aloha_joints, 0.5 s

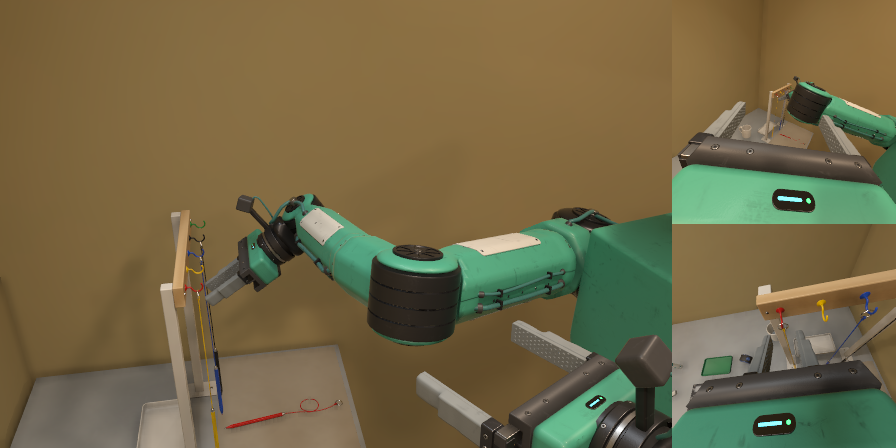R joints 105 -23 103 118 137 76 -96, 614 -505 1297, 80 -15 -58, -19 -98 0, 34. L joints 58 29 -16 129 -93 65 7, 467 64 1541, 28 -96 -7, -96 -28 -1, 110. Torso joints 844. Camera 731 417 1895, -31 -83 -46, -94 35 0
[1.013, 0.512, -0.275, 2.257, -1.618, 1.141, 0.126, 1.00, 1.832, -0.402, 1.800, 2.052, 2.399, 1.321, -1.667, 0.31, 0.844]

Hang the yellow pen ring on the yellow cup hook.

[1.013, 0.512, -0.275, 2.257, -1.618, 1.141, 0.126, 1.00, 1.820, -0.394, 1.800, 2.007, 2.403, 1.295, -1.643, 0.31, 0.844]
